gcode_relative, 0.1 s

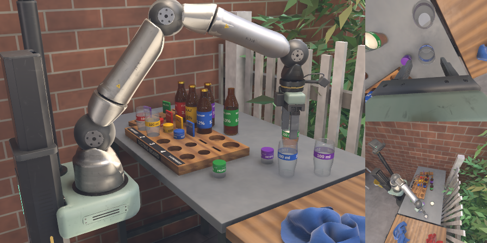R 540 -261 144, -1 0 -100, -50 -87 0, 75. Base. Camera -235 -1000 522, 47 83 -32, 86 -50 -3

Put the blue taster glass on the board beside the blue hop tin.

G91 G1 X-1.2 Y-0.8 Z-10.0 A-0.1 B-0.5 C0.0 S74.7
